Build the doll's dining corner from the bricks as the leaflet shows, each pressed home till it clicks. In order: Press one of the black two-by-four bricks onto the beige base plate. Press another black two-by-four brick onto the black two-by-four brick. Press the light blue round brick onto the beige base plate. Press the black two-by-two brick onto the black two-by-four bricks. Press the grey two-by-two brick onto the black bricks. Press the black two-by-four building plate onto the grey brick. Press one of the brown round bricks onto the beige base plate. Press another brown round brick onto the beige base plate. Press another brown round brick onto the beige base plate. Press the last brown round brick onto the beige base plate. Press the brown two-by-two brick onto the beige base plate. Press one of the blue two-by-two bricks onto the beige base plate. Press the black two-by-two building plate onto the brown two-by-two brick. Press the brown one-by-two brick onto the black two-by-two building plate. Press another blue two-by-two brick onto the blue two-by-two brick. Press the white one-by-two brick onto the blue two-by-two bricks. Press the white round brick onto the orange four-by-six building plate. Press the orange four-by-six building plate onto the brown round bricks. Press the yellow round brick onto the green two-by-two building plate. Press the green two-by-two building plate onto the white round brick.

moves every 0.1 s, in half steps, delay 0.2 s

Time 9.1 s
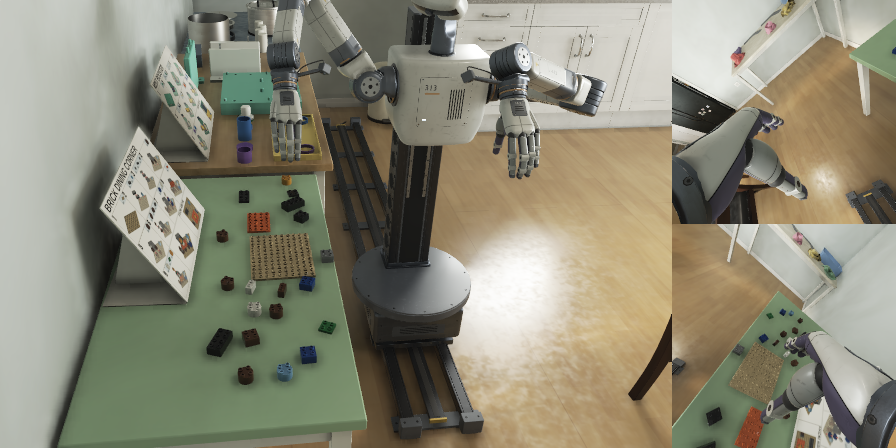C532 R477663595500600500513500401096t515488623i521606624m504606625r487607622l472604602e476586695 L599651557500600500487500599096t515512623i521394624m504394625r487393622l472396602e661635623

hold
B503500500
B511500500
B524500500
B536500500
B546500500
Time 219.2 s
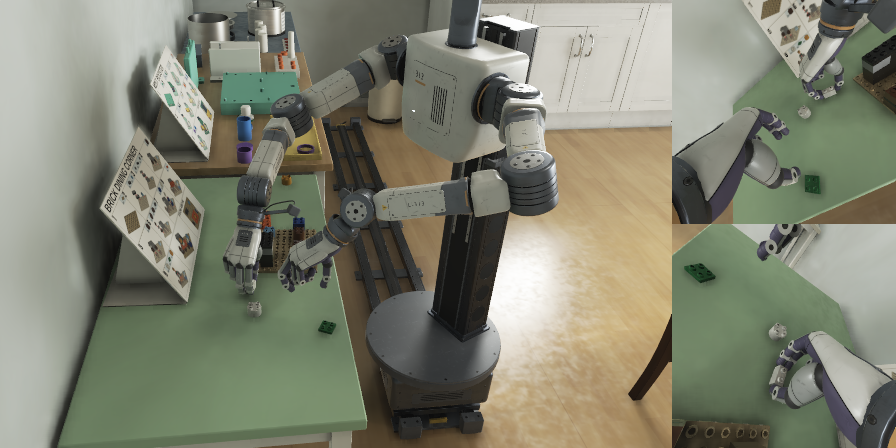C532 R454725535500600500479500402030t515522625i523567625m506566626r490540566l478539559e473660637 L489702507500600500599500511054t515488624i523419626m507419625r490460566l478461559e591630493

Rr500500497
Rt502516496i499490497r500500497l501500498
Rm499493497l500500498
R500488500r500500497l500500498
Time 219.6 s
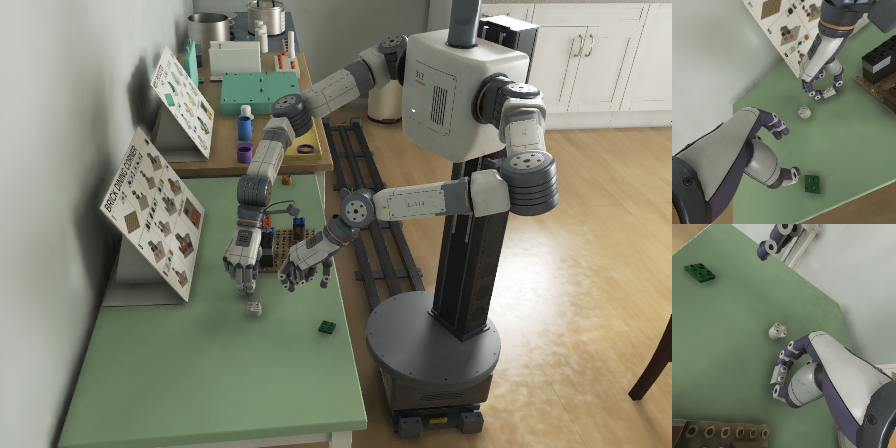C532 R454725535500600500479500402027t515525624i523566626m507567625r490540563l479540556e473660637 L489702507500600500599500511054t515488624i523419626m507419625r490460566l478461559e591630493

R500468500500502500500
R499442498497510499500m500494498r500501497l500501498
R500424500497524499500t503516496i498487496m500499500l500501498e478460514
R501416506499536498500
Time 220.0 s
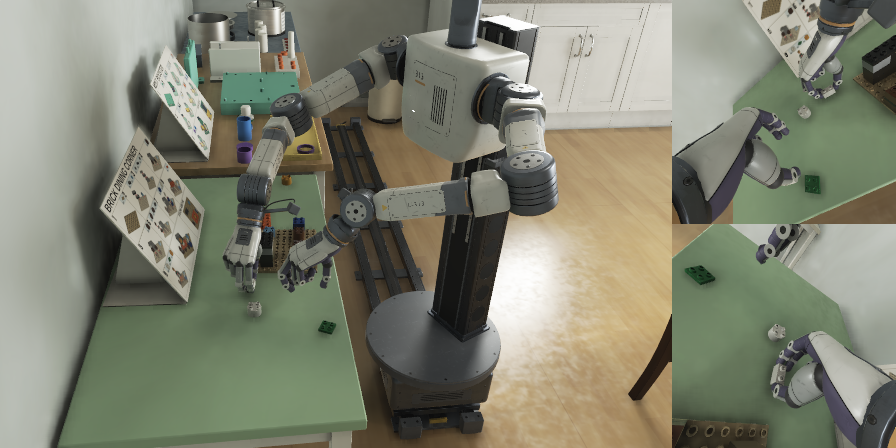C532 R454723535500600500479500402023t514526624i524567626m506562623r490540559l479540554e472659638 L489702507500600500599500511054t515488624i523419626m507419625r490460566l478461559e591630493

R505416516500540500500t504517496i498485496m500500501r500501498l500501498
R513428532499540498500t505520494i498484495m500498500
R520444551499540498500t505522493i497482494m500497499r499501499
R524464567501542497500r499502499
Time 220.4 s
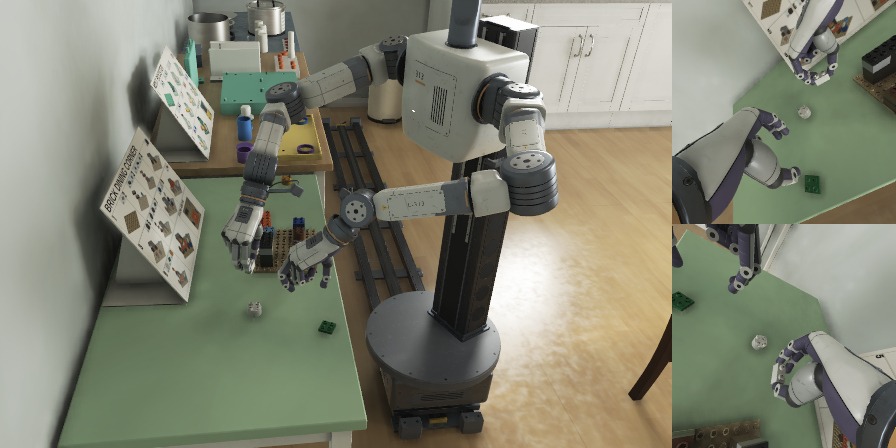C532 R454710535500600499463499407022t514527624i524567626m506561623r490541557l479541552e468652641 L489702507500600500599500511054t515488624i523419626m507419625r490460566l478461559e591631493

R530484576501542497500t505522493i496479494m500498500
R533498581501540497500
R533506581501540497500e492508552
R531508582501540497500
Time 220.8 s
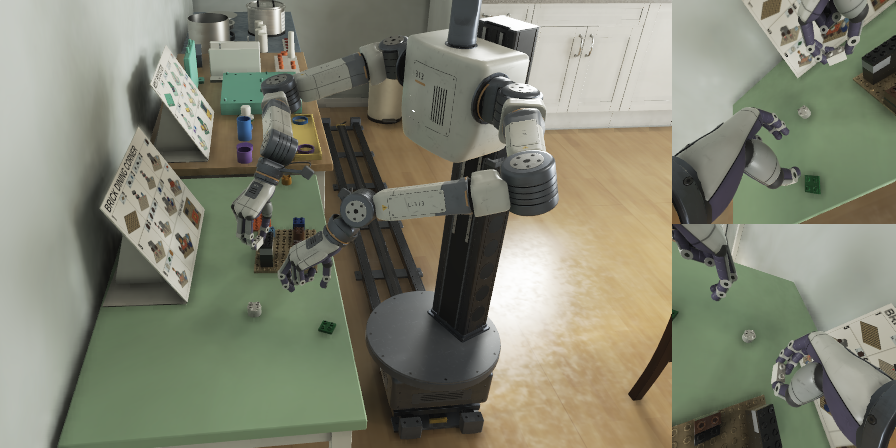C532 R459700547501600498437499422020t514529624i524568626m506559622r490543556l478542551e465650651 L489702507499600500599500511054t515488624i523419626m507419625r490460566l478461559e591631493

R532512583501542497500
R534512582501540497500
R533510581502540499500
R533510581502540499500t506522493i497478492m500501500
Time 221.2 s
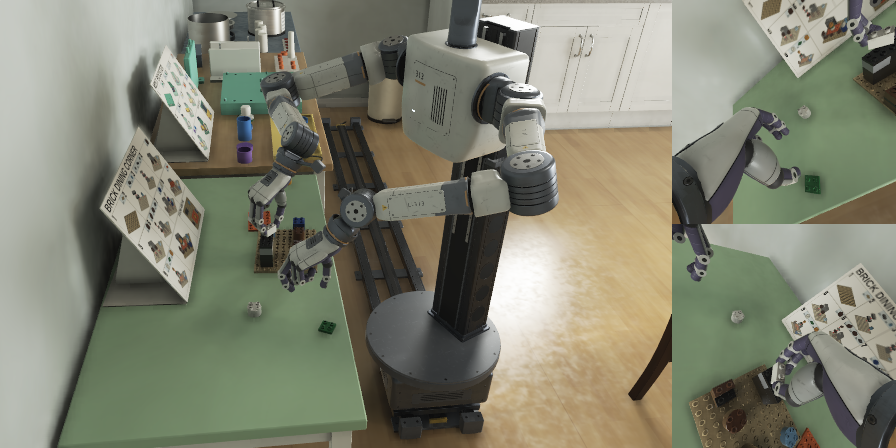C532 R464701561501600497421499439020t514529624i524568627m506559623r490543556l478542551e464652661 L489702507499600500599500511054t515488624i523419626m507419625r490460566l478461559e591630493

R531510582501540497500e504514530
R531512582501540497500e504514530
R531512582501540497500i497480493e506516529
R533518581501540497500e509524527
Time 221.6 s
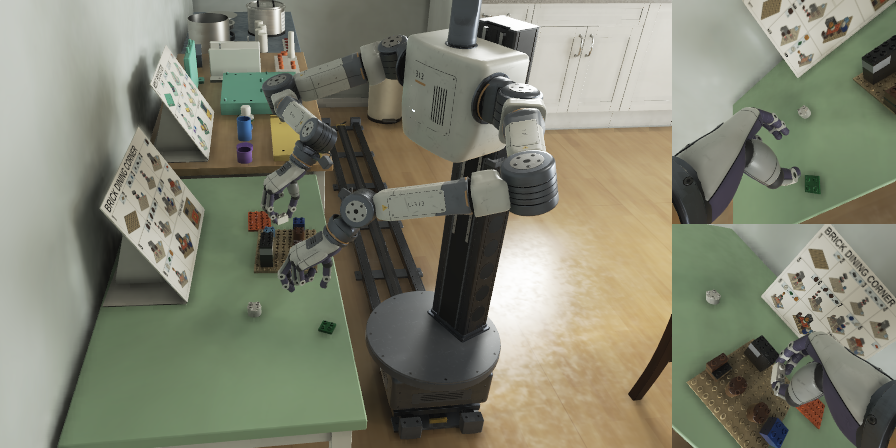C532 R471702578501600496406499465020t515528624i524568626m506559623r490543556l478542551e464656668 L489702507499600500599500511054t515488624i523419626m507419625r490460566l478461559e591630493

R531526577501542497500 Le496492500
R527536563502534499500i498478493
R518544541502520499500
R508540521
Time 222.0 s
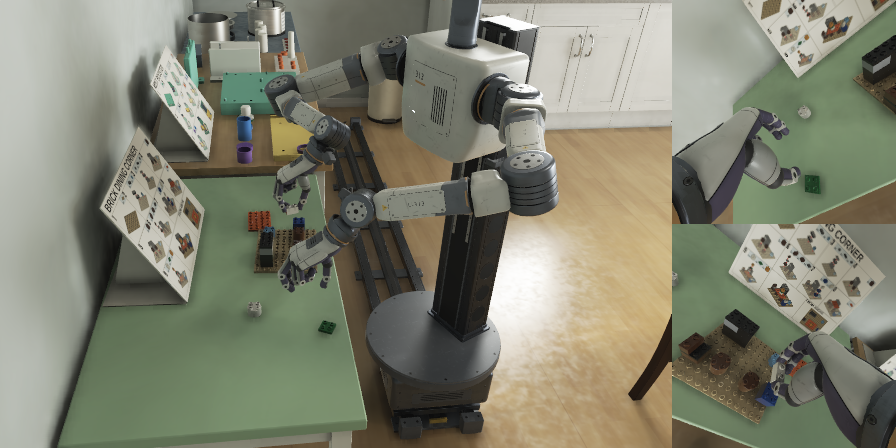C532 R476704592501600495401500488020t515529624i523568626m506560623r490543556l478542551e466660674 L489702507500600500599500511054t515488624i523419626m507419625r490460566l478461559e591630493

R502524508t505521494m500495498
R501508502502500499500
hold
hold
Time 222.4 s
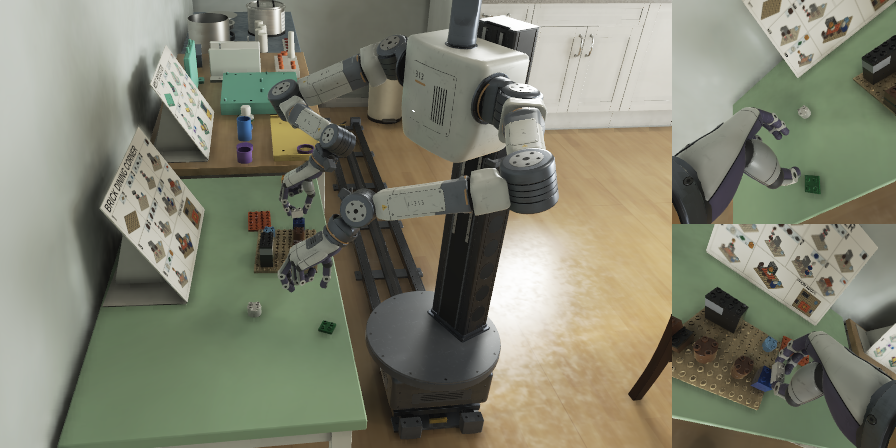C532 R479712599500600495400500501020t515529624i526568626m506559623r490543556l478542551e468664677 L489702507500600500599500511054t515488624i523419626m507419625r490460566l478461559e591629493

hold
hold
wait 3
R503500501499510503500t506521493i495478492
R505500501499520505500
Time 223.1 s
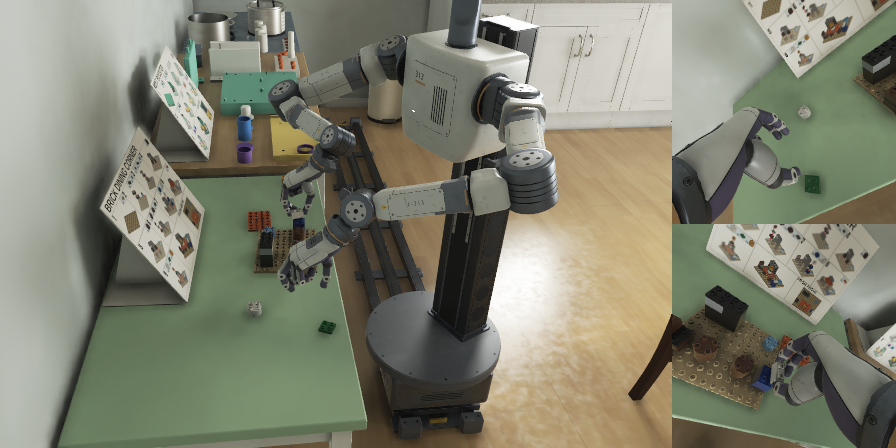C532 R479712599501600496400501501018t515529624i526568626m506555621r490543556l478542551e468664676 L489702507500600500599500511054t515488624i523419626m507419625r490460566l478461559e591629493

R508502502500526507500e505512466
R507502500500526507500e490480457
R505502501501520506500e481458458
R503500501500514504500e482456467
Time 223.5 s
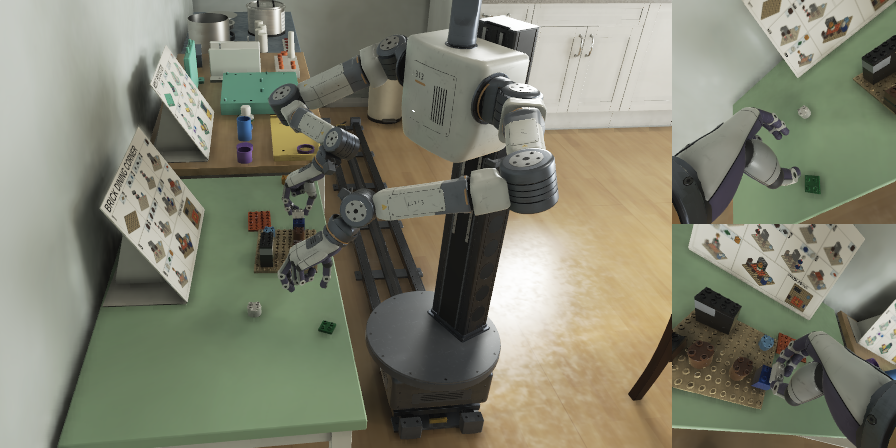C532 R480712600497600495401497513018t517528624i523568626m506555621r490543556l478542551e468666673 L489702507500600500599500511054t515488624i523419626m507419625r490460566l478461559e591629493

R501502502501508502500e489470478
R500502500e493480488 L498498501
R500504500e495484491 L488490503
R500506500500500500500e496486493 L474484507
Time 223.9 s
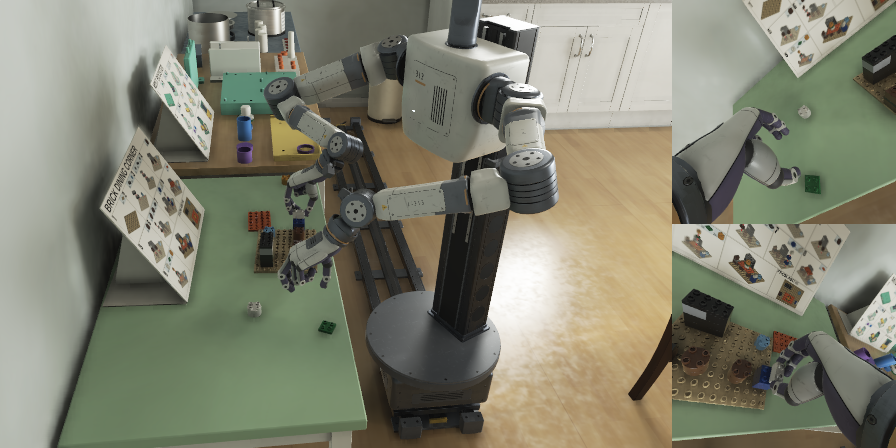C532 R480712600494600496403495522018t518528624i523568626m506555621r490543556l478542551e465659667 L489702507500600500599500511054t515488624i523419626m507419625r490460566l478461559e591629493

R501508502t502522493m500501500e496486493 L447500513
R500508500e496486493 L423524519499502498500
R500510500e496486493 L407544524
R498516501e497490495 L402552524
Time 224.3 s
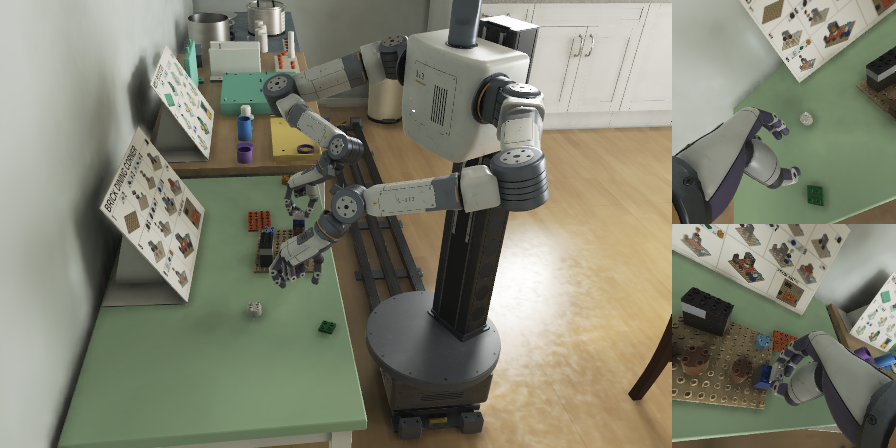C532 R480713600493600496403495522019t518528624i523568626m506555621r490543556l478542551e464656665 L483701508500600500599500511054t515488624i523419626m507419625r490460566l478461559e586629494

R500520500e500498496 L410558522
R500518500i498479493m500499500 L418560519
R500514500 L443556514
L466548509
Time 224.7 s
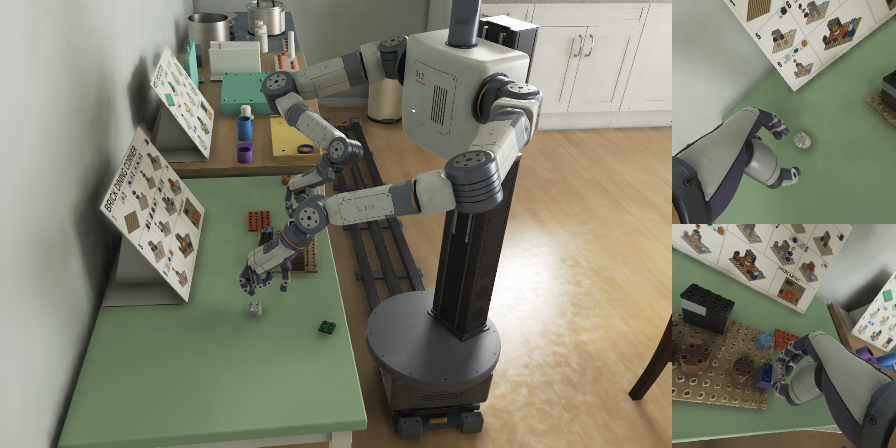C532 R480715600493600496403495522018t514528624i523568626m506556621r490543556l478542551e464654664 L465711513501600500600499510054t515488624i523419626m507419625r490460566l478461559e568635501

R500500500t507521493i496478492 L487530501
R500494500
R500490500
R500490500
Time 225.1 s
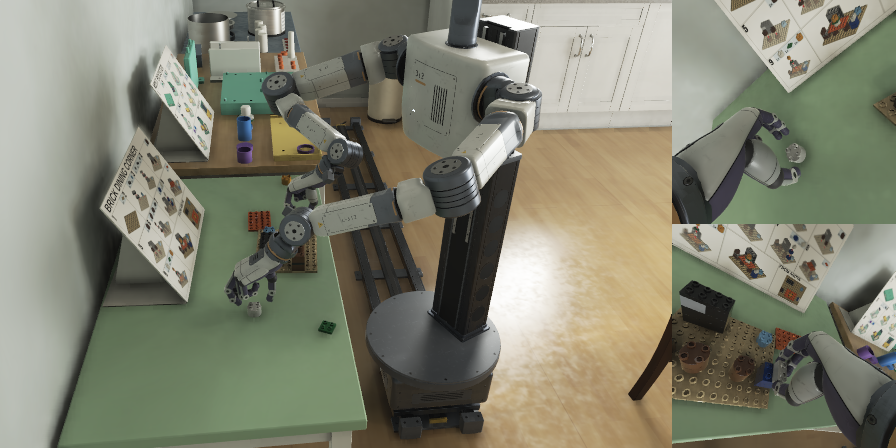C532 R480716600494600496403495522018t514528624i524567626m506555621r490543556l478542551e464654664 L459719514501600500599499510054t515488624i523419626m507419625r490460566l478461559e559641507

R500492500
hold
hold
hold
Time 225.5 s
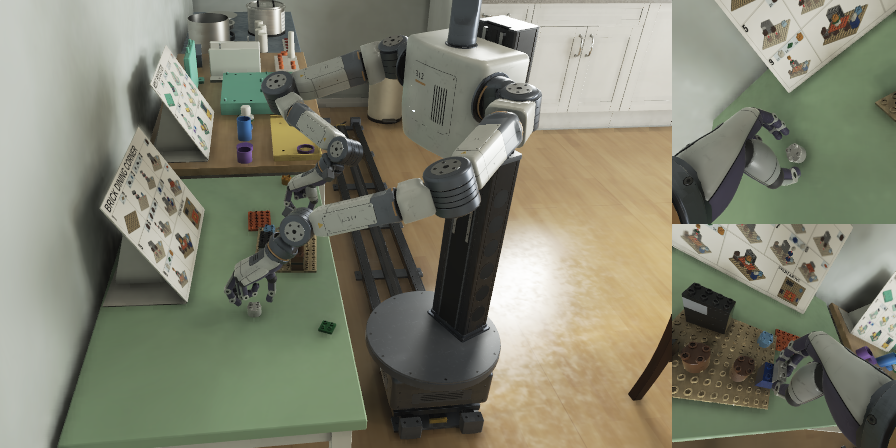C532 R480715600494600496403495522018t514528624i524567626m506555621r490543556l478542551e464654664 L459719514500600500599500510054t515488624i523419626m507419625r490460566l478461559e559641507

R500500500t506516495i498483495 L501514502t500495500i500505500m500505500
R500502500t502506499i499494499 L501526502
Rt500499500i500501500m500501500 L501534502t500495500i500505500m500505500
Rt500497500i499503500m500503500 L500528500t500496500i500506500m500505500
Rt500496500i500505500m500506501 L500518500t500496500i500506500m500505500
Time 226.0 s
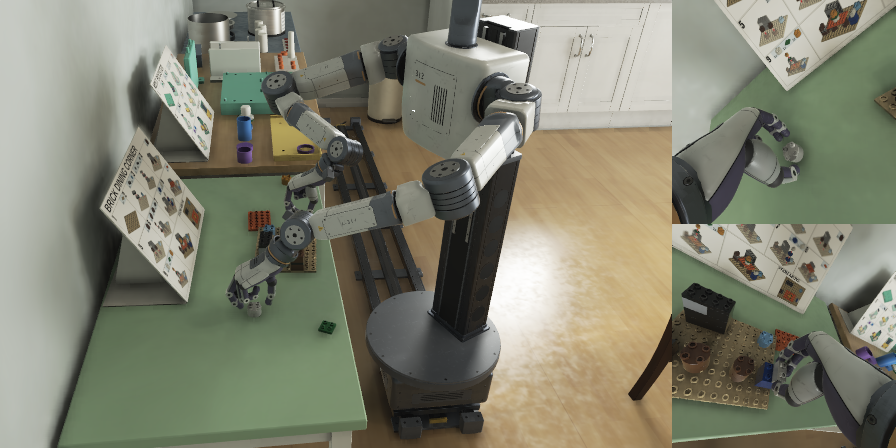C532 R480715600494600496403495522019t514527624i524568626m506555621r490543556l478542551e464654664 L459722515500600500599500510046t515484624i523423626m507423625r490460566l478461559e559643507

R502496499t501491500i500509499m500515503r500498504l500499504 Lt500496500i500506500m500505500
R502488499t501493500i500506499m500515503l500499503 Lt500496500i500506500m500505500
R500480500t501496500i500502499m501512502r500498507l501498506 Lt500496500i500506500m500505500
R500470500m501506501r500500504l500500503e491470494 Lt500496500i500506500m500505500
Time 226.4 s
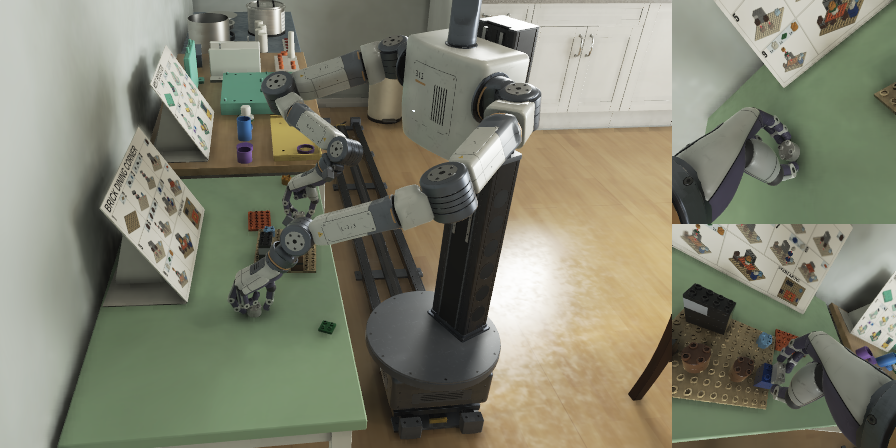C532 R480715600494600496403495522030t514522624i524573626m506562622r490543556l478541551e464654664 L459725514500600500599500510036t515480624i523429626m507428625r490460566l478461559e559645508

R500466500r500500504l500500503e488456488 Lt500495500i500506500m500505500
R500474500i500499500l500500502e491462489 Lt499500500i500501499m500505500
Rm500501501r500500502 Lt500495499i500504499m500502499
Rr500500502 Lt501485497i499508498m499505498r500500498l500500498
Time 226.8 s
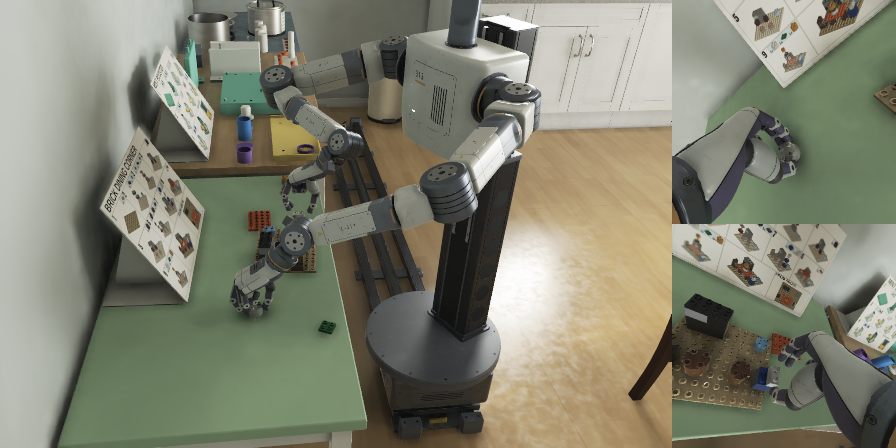C532 R480709600494600496403495522041t515518624i524575625m507574625r490541563l478540557e463649663 L459725515500600500599500510027t515477625i524435626m507434626r490460566l478461559e559645508

Rl501500501 Lt502476493i499511497m499508496r500500497l501500497
Rr500499501 Lt502481495i499509497m499507497
Rr500499501 Lt502481495i498511497m500509497r500500497l501499497
Rl500499501 Lt502482496r500500497
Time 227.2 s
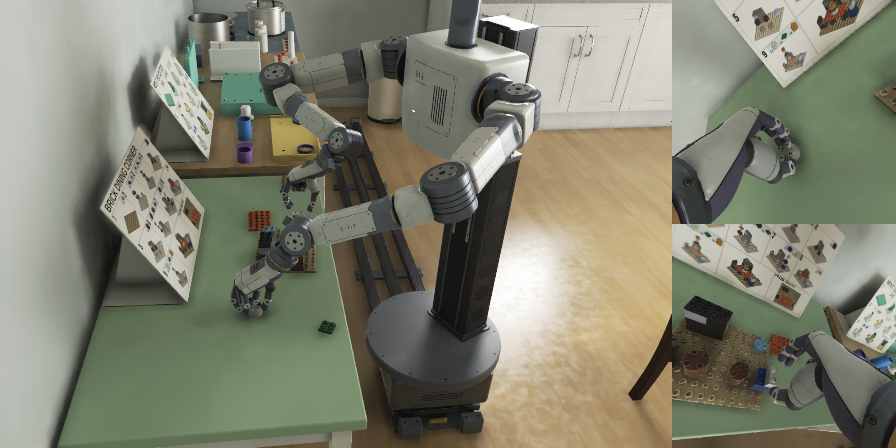C532 R480708600494600496403495522041t515518624i524575625m507575626r490541565l478540559e462647663 L459725514500600500599500510024t515475624i524436626m506435625r490460564l479461557e559645508

Ll500499498
Lt502482495r500500497l500500498
Ri500502501m500499499
Rt500493501i498509502m499490495 Lr500499497l500499498
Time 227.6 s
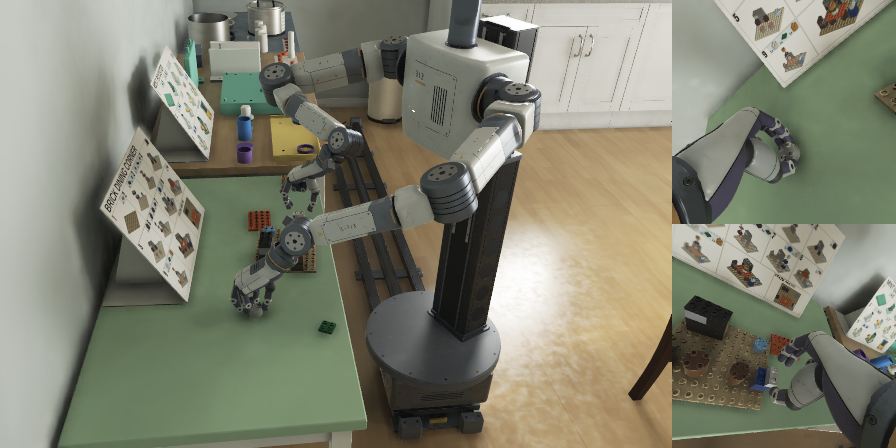C532 R480708600494600496403495522041t515518624i524575625m507575626r490540566l478539560e462647663 L459725514500600500599500510025t515475625i524437626m506435625r491460561l479460555e559645508

Rt500482501i496520501m498478480
Rt500474499i495525498m499471461
Rt500476498i494521497m501480456 Lr499499498l500499499
Ri495512497m501492472
Rm501499488
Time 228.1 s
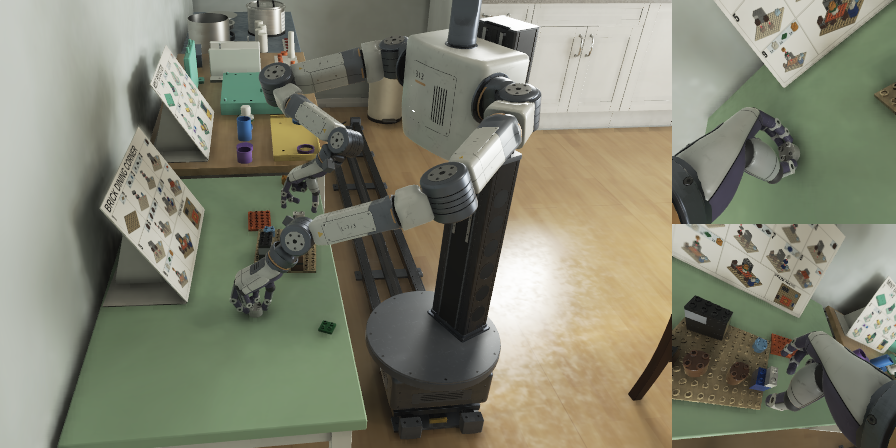C532 R480708600494600496403495522051t515507626i521589627m505558613r490540566l478539560e462647663 L459725514500600500599500510025t515475624i524437626m506435625r491459558l479459552e559645508

Rm500500496 Lt503481495r500498499l500500499
hold
hold
hold
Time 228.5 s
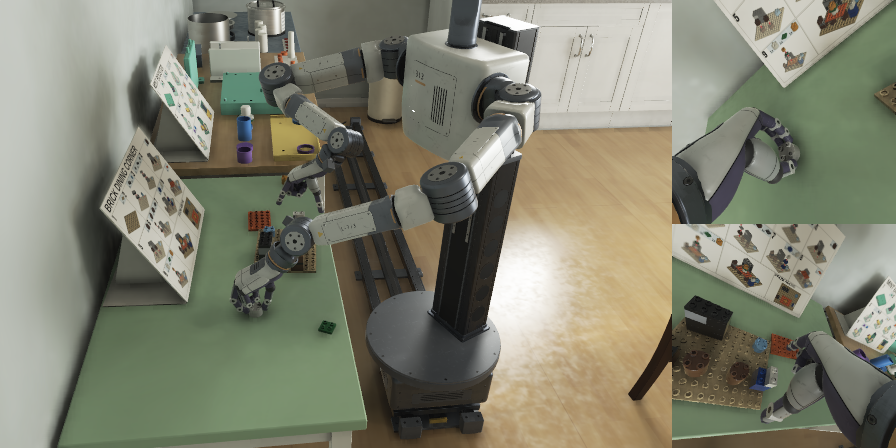C532 R480708600494600496403495522072t515488623i515606624m506544576r490540566l478539560e462647663 L459725514500600500599500510025t515475624i524437626m506435625r490458556l478458551e559645508

R498498501t500502501i500498501
R490488503t500515501i499483500e495476503
R476480507500498500500t500517499e489456516
R448486518502488499500i500487496e489448544
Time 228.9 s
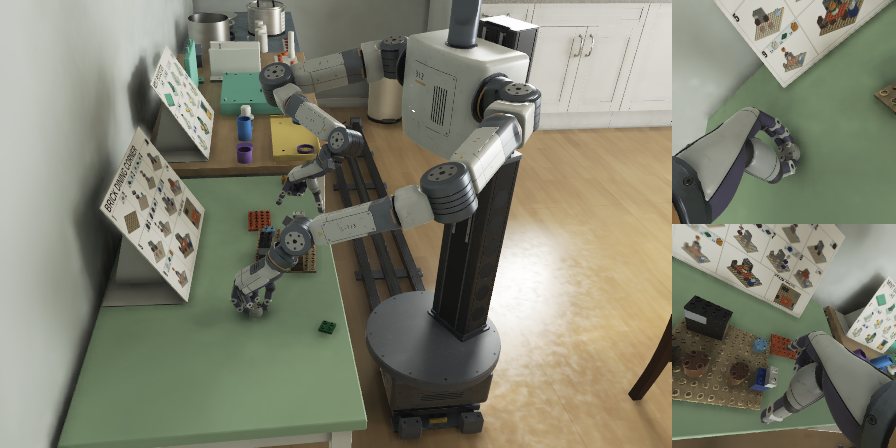C532 R480708600494600496403495522070t515489623i515605624m506544574r490540566l478539560e462647663 L459725514500600500599500510025t515475625i524437626m506435625r490457556l478458551e559645508

R423506528504474495500t500506497i500495495e492454582
R409522535506466494500t500504498i500498500e499470602
R407532536506464494500t501509501i501492501m500500498r500500498l501501499e507490604
R411538535504464495500t500501497i500500498m501500500r500501500l501500500e513500595
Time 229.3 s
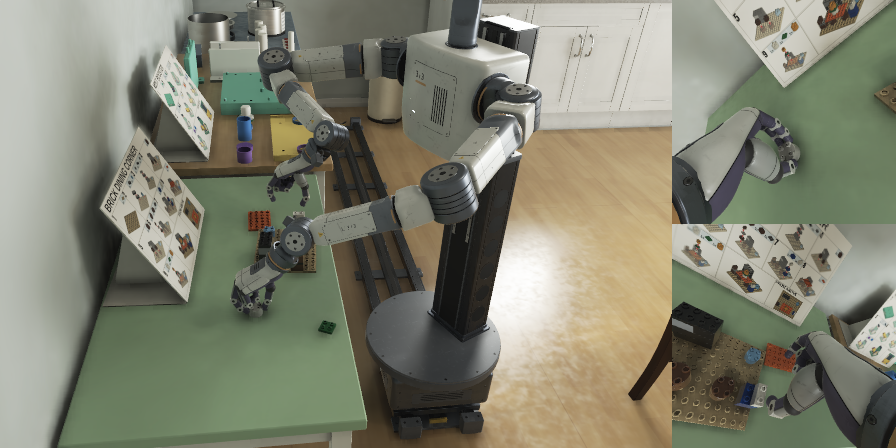C532 R470707604496600497401496511044t515506622i515586621m506544574r490540566l478539560e460639671 L459725514500600500599500510025t515475625i524437626m506435625r490457556l478458551e559645508

R418544531504468495500t500503502i500495498r500500499l501500499e513496574
R439544523502478496500t501508501i501491497m500500498r500500498l500500498
R463540513t500498497i500503499m500500501r500500501l500500501
R487526506t500495496r500500501l500500501
